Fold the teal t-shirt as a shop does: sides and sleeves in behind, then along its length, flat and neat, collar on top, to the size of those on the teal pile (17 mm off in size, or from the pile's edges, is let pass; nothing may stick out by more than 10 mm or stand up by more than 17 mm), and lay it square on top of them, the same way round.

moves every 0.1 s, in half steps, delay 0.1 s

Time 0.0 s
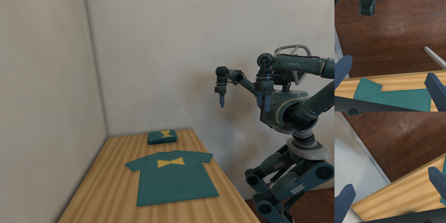C514 R587564534500600499477500403110e632523592 L612555454501600501477501403110e671519413

hold
R500498500 L500496500
R500490500e500488500 L500488500e500488500
R500478500e500476500 L500478500e500476500
R500466500e500466500 L500468500e500466500
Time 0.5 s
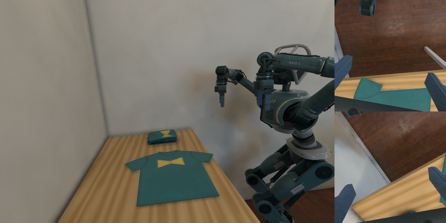C514 R587562534500600499477500403110e632522592 L612553454501600501477501403110e671518413

R500458500e500462500 L500460500e500462500
R500450500e501456497 L500450500e499456503
R500452500e501456497 L500450500e499456503
R500454500e501458497 L500454500e501458502
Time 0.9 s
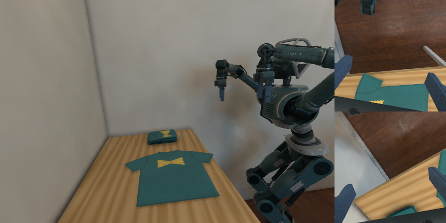C514 R587552534500600499477499403110e632514592 L612543454500600500477501403110e671509413

R500460500e500460500 L500462500e500460500
R500462500e498460501 L500462500e500460500
R500460500e498460501 L500460500e500460500
R500460500e500460500 L500460500e499460498
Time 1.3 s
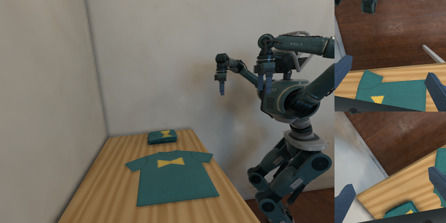C514 R587543534500600499477500403110e632505592 L612534454501600500477501403110e671500414

R500460500e500460500 L500460500e500460500
R500462500e500460500 L500462500e500460500
R500460500e500460500 L500460500e500460500
R500460500e500460500 L500460500e500460500
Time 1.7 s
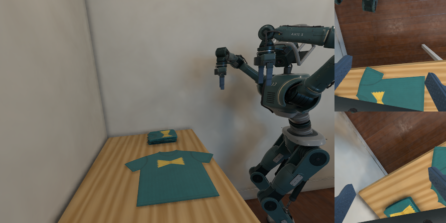C514 R587535534500600499477500403110e632496592 L612525454501600500477501403110e671492414

R500460500e500460500 L500460500e500460500
R500460500e500460500 L500460500e500460500
R500462500e500460500 L500462500e500460500
R500462500e500460500 L500462500e499460498
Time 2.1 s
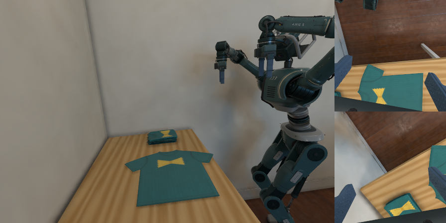C514 R587526534500600499477499403110e632487592 L612516454501600501477501403110e671483414

R500458500e500458500 L500460500e500458500
R500458500e500458500 L500458500e500458500
R500462500e499460503 L500462500e499460498
R500472500e497462504 L500472500e500464496
